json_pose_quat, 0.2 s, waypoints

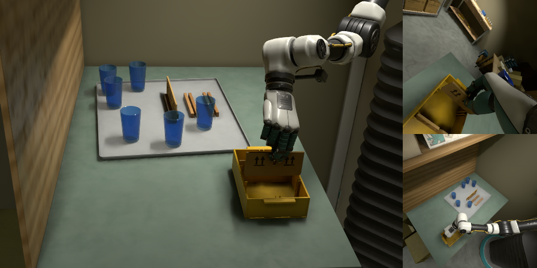R 682 -133 126, 17 -10 -98, 66 75 4, 0, tips 15 40 124, 24 55 125, 6 53 125, -10 43 56, -22 42 51. Base. Camera 1599 364 756, -69 -53 -50, -63 77 4
{"arm": {"position": [0.682, -0.133, 0.126], "rotation": [0.099, 0.352, 0.931, -0.014], "gripper": 0.000, "thumb": [0.015, 0.040, 0.124], "index": [0.024, 0.055, 0.125], "middle": [0.006, 0.053, 0.125], "ring": [-0.010, 0.043, 0.056], "little": [-0.022, 0.042, 0.051]}, "base": [0.000, 0.000, 0.000]}

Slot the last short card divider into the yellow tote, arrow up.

{"arm": {"position": [0.681, -0.133, 0.122], "rotation": [0.097, 0.351, 0.931, -0.014], "thumb": [0.015, 0.051, 0.121], "index": [0.023, 0.050, 0.123], "middle": [0.006, 0.047, 0.122], "ring": [-0.011, 0.042, 0.056], "little": [-0.021, 0.042, 0.052]}}
